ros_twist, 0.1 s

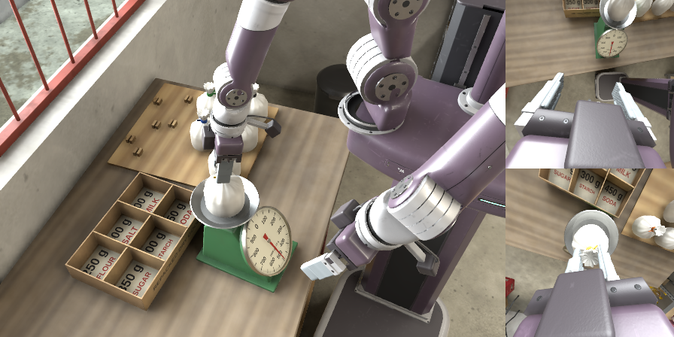R 246 -434 1087, 9 -12 -99, -80 -61 0, 31. L 391 -149 1198, -10 -46 -88, -98 21 0, 94. Base. Camera 819 -62 1862, -59 -31 -75, -46 89 -1

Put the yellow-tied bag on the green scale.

right_twist: {linear: {x: -0.002, y: 0.003, z: -0.018}, angular: {x: 0.00, y: 0.00, z: 0.00}}
right_gripper: {position: 0.056}
left_twist: {linear: {x: 0.000, y: 0.003, z: 0.000}, angular: {x: 0.00, y: 0.00, z: 0.00}}
left_gripper: {position: 0.094}
cmd_vel: {linear: {x: 0.000, y: 0.000}, angular: {z: 0.00}}
